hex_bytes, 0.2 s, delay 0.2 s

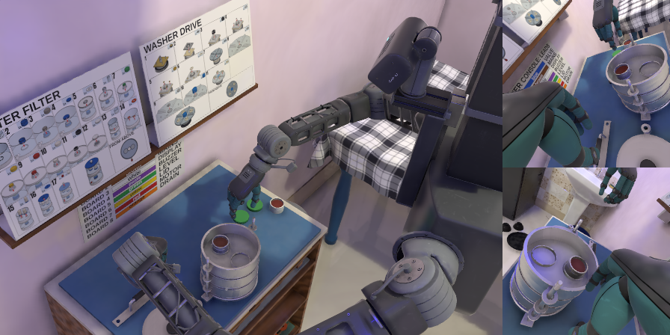R 58 1204 1104, -1 100 -1, -76 -1 -64, 37, tips 15 11 124, 15 82 125, 6 44 74, -10 40 66. L -150 1145 835, 0 100 0, -8 0 -100, 27, tips 15 -26 124, 21 -68 125, 4 -68 125, -13 -68 122. Base. Camera 1390, 5 68 73, 100 -7 0

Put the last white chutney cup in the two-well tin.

7825B088980580678F9BD800800800800800800800800800800800800800800800800800800BA1800800800800800800800800800800800800800800800
